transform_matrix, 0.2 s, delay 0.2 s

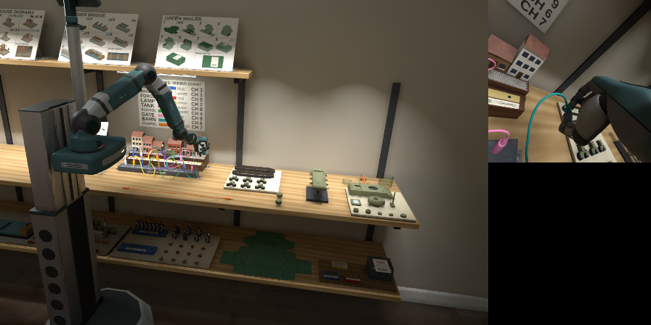R 417 550 140, 20 29 -94, 53 77 35, 1, tips 18 35 107, 19 58 108, 7 45 63. Base. Camera 903 -1371 822, -13 93 -35, 99 15 4
matrix: -0.825 0.530 0.197 0.417 0.565 0.772 0.290 0.550 0.002 0.351 -0.937 0.140; gripper: 0.001; thumb: 0.018 0.035 0.107; index: 0.019 0.058 0.108; middle: 0.007 0.045 0.063
base: 0.000 0.000 0.000

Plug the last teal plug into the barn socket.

matrix: -0.590 0.800 -0.107 0.351 0.664 0.556 0.500 0.605 0.460 0.224 -0.859 0.153; gripper: 0.000; thumb: 0.020 0.053 0.096; index: 0.022 0.041 0.097; middle: 0.007 0.045 0.062
